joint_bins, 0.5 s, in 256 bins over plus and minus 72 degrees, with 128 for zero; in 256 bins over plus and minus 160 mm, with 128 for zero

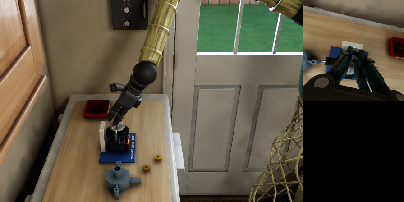R joints 115 27 34 95 -109 -44 -75, 891 -211 1013, 47 -23 -85, -44 -90 -1, 16. Torso joints 802. Base. Camera 1138 869 1738, -30 -81 -51, -94 35 0

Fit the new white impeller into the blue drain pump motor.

125 128 128 127 126 128 130 21 129 128 128 128
